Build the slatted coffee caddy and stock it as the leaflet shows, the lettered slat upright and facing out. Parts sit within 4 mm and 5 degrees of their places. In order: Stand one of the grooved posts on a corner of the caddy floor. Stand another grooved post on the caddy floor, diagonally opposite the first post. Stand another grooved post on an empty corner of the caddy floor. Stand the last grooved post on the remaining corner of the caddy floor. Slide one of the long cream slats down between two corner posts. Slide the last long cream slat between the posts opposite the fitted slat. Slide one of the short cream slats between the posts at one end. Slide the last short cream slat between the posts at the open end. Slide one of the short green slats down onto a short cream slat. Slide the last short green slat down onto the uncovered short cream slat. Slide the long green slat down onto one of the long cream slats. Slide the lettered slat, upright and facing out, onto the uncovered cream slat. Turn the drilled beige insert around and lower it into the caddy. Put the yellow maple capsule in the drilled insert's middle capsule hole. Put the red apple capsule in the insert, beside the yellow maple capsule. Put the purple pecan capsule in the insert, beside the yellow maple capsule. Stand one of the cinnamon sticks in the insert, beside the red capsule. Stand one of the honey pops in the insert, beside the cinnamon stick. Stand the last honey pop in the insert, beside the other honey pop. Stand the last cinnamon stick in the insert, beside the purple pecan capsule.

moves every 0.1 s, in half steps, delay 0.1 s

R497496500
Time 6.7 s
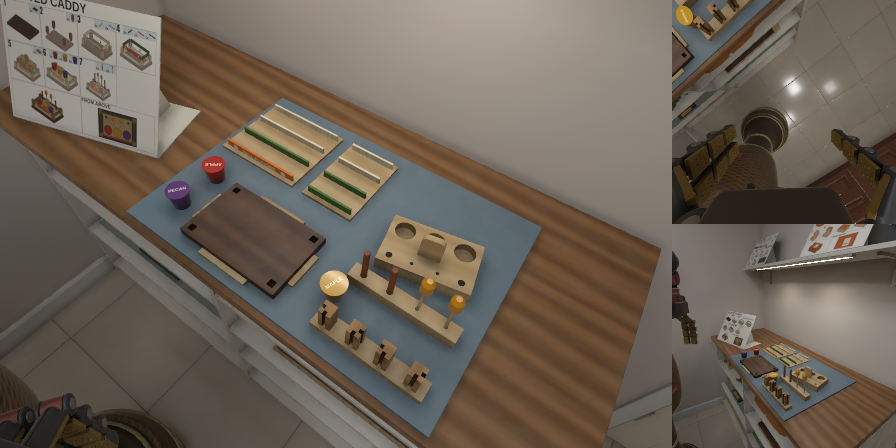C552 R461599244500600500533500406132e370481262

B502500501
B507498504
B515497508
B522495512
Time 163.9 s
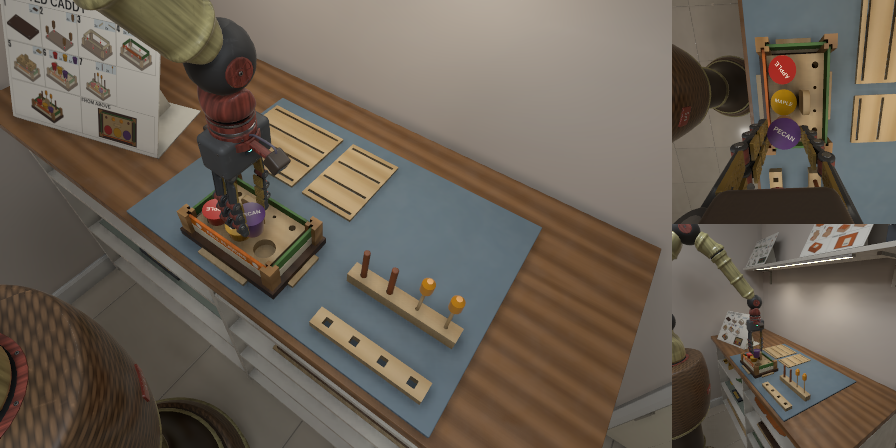C552 R470639355498600501559501581048e420491306

R506536492
R502530496
R500518497
R500506497
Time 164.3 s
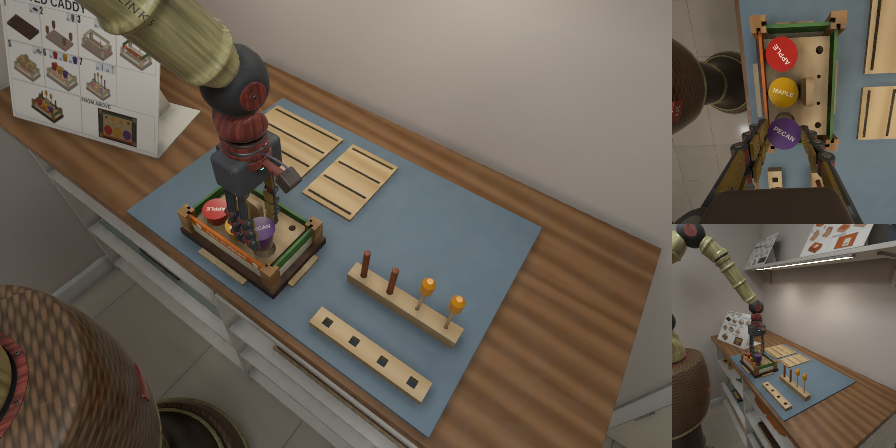C552 R473645353499600500559501581048e424494309

R499502496
hold
hold
hold
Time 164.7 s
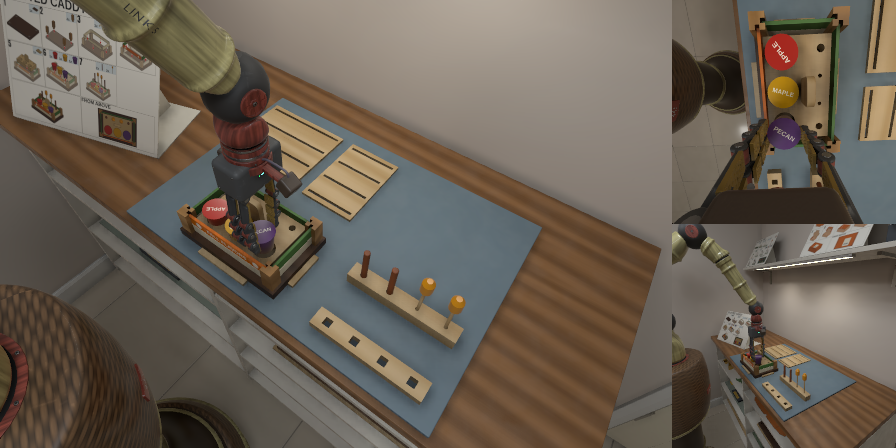C552 R473647353499600500559501581048e425495309

hold
hold
hold
R499496499
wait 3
R499504496
R500512497
R499518499
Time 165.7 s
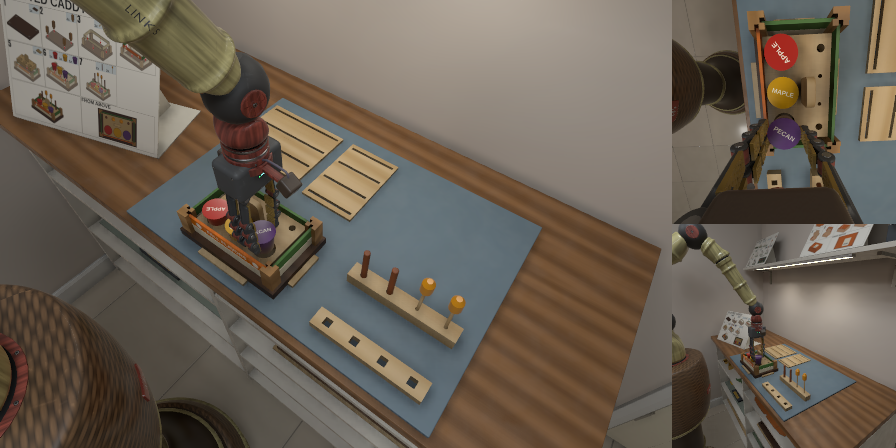C552 R473648353499600500559501581048e425495309

R499520499
R499518496
R499514496
R499510496
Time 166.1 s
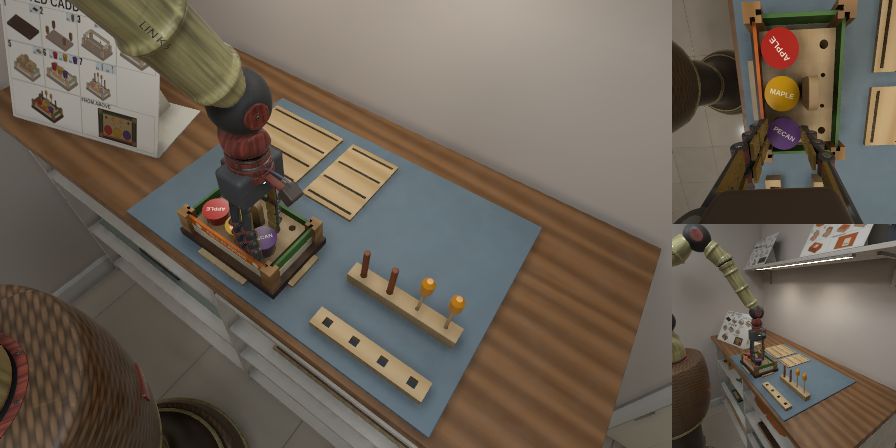C552 R473652353499600500559501581048e428498312

R497506497
hold
hold
R500498497
hold
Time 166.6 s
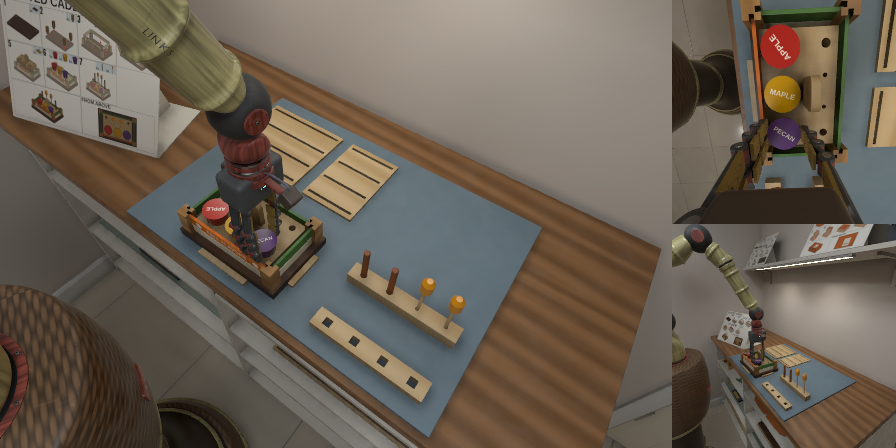C552 R473654353499600500559501581048e428499312

R500498497500500497511
hold
R497498497500500500500
hold
